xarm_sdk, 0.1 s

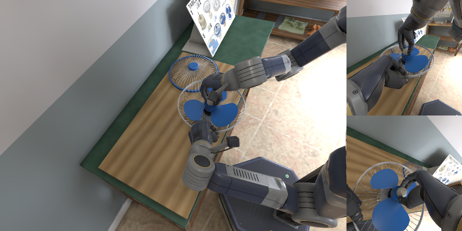R 413 -16 171, -1 0 -100, 91 -42 -1, 26, tips 15 26 124, 24 67 125, 6 67 125, -10 43 56, -22 42 51. L 351 92 147, -27 -54 -80, -76 62 -17, 0, tips 15 -38 124, 17 -52 126, 6 -44 64, -10 -43 57, -21 -42 52. Base. Camera 270 417 757, 34 -44 -83, -87 -48 -10
right.set_servo_cartesian([412.8, -15.8, 170.8, -179.5, 0.4, 65.4])
right.set_gripper_position(227)
right.move_thumb(14.9, 26.3, 124.0)
right.move_index(23.9, 66.7, 125.0)
right.move_middle(6.0, 67.2, 124.7)
right.move_ring(-9.9, 43.2, 55.7)
right.move_little(-22.0, 42.2, 50.8)
left.set_servo_cartesian([351.4, 91.6, 147.4, -168.0, -35.4, -136.4])
left.set_gripper_position(0)
left.move_thumb(14.8, -38.2, 124.1)
left.move_index(16.5, -51.7, 125.6)
left.move_middle(6.5, -44.3, 64.1)
left.move_ring(-9.7, -42.6, 56.8)
left.move_little(-21.5, -41.6, 51.9)
base.move(0.0, 0.0, 0.0)

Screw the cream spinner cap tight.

right.set_servo_cartesian([414.0, -16.5, 170.3, -179.7, 0.3, 66.7])
right.set_gripper_position(213)
right.move_thumb(15.0, 26.2, 124.0)
right.move_index(22.8, 67.7, 124.9)
right.move_middle(6.0, 67.7, 124.7)
right.move_ring(-10.0, 43.5, 55.6)
right.move_little(-21.6, 42.2, 50.7)
left.set_servo_cartesian([351.5, 92.0, 147.5, -168.0, -35.4, -136.4])
left.set_gripper_position(2)
left.move_thumb(15.9, -44.7, 122.1)
left.move_index(18.5, -42.7, 122.7)
left.move_middle(6.5, -44.7, 63.7)
left.move_ring(-9.8, -42.6, 56.6)
left.move_little(-21.4, -41.6, 51.8)
